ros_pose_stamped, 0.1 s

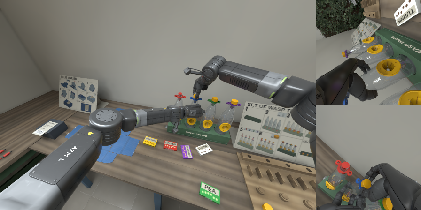R 638 -226 308, 0 0 -100, 99 -14 0, 25, tips 21 27 124, 24 68 125, 5 66 125, -10 43 56, -22 42 51. L 631 -228 205, 89 -26 -38, 28 96 0, 59, tips 15 -8 125, 23 -83 126, 6 -80 126, -10 -43 56, -22 -42 51. Base. Head 0 36. Camera 84 -2 647, 80 0 -59, 0 -100 0
right_pose: {position: {x: 0.6378, y: -0.2262, z: 0.3079}, orientation: {x: -0.754, y: -0.657, z: -0.002, w: 0.001}}
right_gripper: {position: 0.0251}
right_thumb: {thumb_x: 0.0206, thumb_y: 0.0267, thumb_z: 0.1242}
right_index: {index_x: 0.0241, index_y: 0.0676, index_z: 0.1253}
right_middle: {middle_x: 0.0050, middle_y: 0.0659, middle_z: 0.1247}
right_ring: {ring_x: -0.0101, ring_y: 0.0426, ring_z: 0.0558}
right_little: {little_x: -0.0220, little_y: 0.0419, little_z: 0.0507}
left_pose: {position: {x: 0.6309, y: -0.2276, z: 0.2049}, orientation: {x: 0.120, y: 0.822, z: -0.079, w: 0.551}}
left_gripper: {position: 0.0587}
left_thumb: {thumb_x: 0.0152, thumb_y: -0.0078, thumb_z: 0.1246}
left_index: {index_x: 0.0232, index_y: -0.0825, index_z: 0.1256}
left_middle: {middle_x: 0.0061, middle_y: -0.0803, middle_z: 0.1258}
left_ring: {ring_x: -0.0101, ring_y: -0.0432, ring_z: 0.0559}
left_little: {little_x: -0.0222, little_y: -0.0420, little_z: 0.0511}
base: {forward: 0.0000, left: 0.0000, turn_left: 0.000}
head: {pan: 0.002, tilt: 0.627}

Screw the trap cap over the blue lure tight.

right_pose: {position: {x: 0.6381, y: -0.2263, z: 0.3084}, orientation: {x: -0.748, y: -0.663, z: -0.002, w: 0.002}}
right_gripper: {position: 0.0283}
right_thumb: {thumb_x: 0.0196, thumb_y: 0.0247, thumb_z: 0.1242}
right_index: {index_x: 0.0241, index_y: 0.0697, index_z: 0.1253}
right_middle: {middle_x: 0.0049, middle_y: 0.0689, middle_z: 0.1247}
right_ring: {ring_x: -0.0106, ring_y: 0.0421, ring_z: 0.0563}
right_little: {little_x: -0.0212, little_y: 0.0410, little_z: 0.0514}
left_pose: {position: {x: 0.6302, y: -0.2278, z: 0.2045}, orientation: {x: 0.120, y: 0.822, z: -0.078, w: 0.551}}
left_gripper: {position: 0.0600}
left_thumb: {thumb_x: 0.0153, thumb_y: -0.0074, thumb_z: 0.1246}
left_index: {index_x: 0.0232, index_y: -0.0832, index_z: 0.1255}
left_middle: {middle_x: 0.0061, middle_y: -0.0810, middle_z: 0.1256}
left_ring: {ring_x: -0.0102, ring_y: -0.0434, ring_z: 0.0557}
left_little: {little_x: -0.0218, little_y: -0.0421, little_z: 0.0512}
base: {forward: 0.0000, left: 0.0001, turn_left: 0.000}
head: {pan: 0.004, tilt: 0.629}
